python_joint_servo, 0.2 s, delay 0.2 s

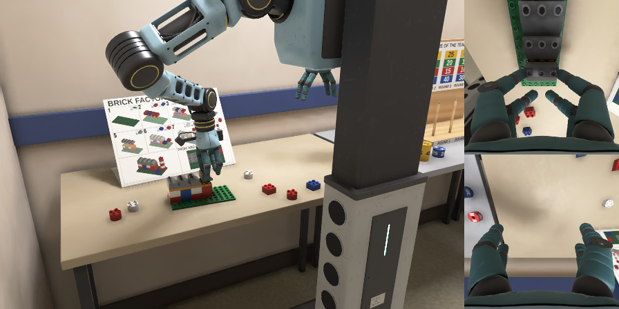R joints 42 54 -56 127 -115 100 153, 367 -186 256, 0 0 -100, 0 100 0, 112, tips 19 -66 131, 19 66 131, -19 66 131, -19 -66 131. L joints 5 67 -52 121 47 -65 -136, 280 256 82, -2 -8 -100, 99 -12 -1, 42, tips 19 29 131, 19 -29 131, -19 -14 128, -19 14 128. Torso joints 813. Base. Camera -668 616 510, 85 -39 -35, -42 -91 -2
right.servo_j([0.734, 0.936, -0.970, 2.215, -2.012, 1.742, 2.665])
right.gripper.move(0.112)
right.move_thumb(0.019, -0.066, 0.131)
right.move_index(0.019, 0.066, 0.131)
right.move_middle(-0.019, 0.066, 0.131)
right.move_ring(-0.019, -0.066, 0.131)
left.servo_j([0.084, 1.163, -0.899, 2.105, 0.817, -1.139, -2.376])
left.gripper.move(0.042)
left.move_thumb(0.019, 0.029, 0.131)
left.move_index(0.019, -0.029, 0.131)
left.move_middle(-0.019, -0.014, 0.128)
left.move_ring(-0.019, 0.014, 0.128)
torso.move(0.813)
base.move(0.000, 0.000, 0.000)

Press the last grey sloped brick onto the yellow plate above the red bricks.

left.servo_j([0.083, 1.159, -0.901, 2.085, 0.818, -1.126, -2.388])
left.gripper.move(0.026)
left.move_thumb(0.019, 0.002, 0.122)
left.move_index(0.019, 0.010, 0.114)
left.move_middle(-0.019, 0.006, 0.118)
left.move_ring(-0.019, -0.006, 0.118)
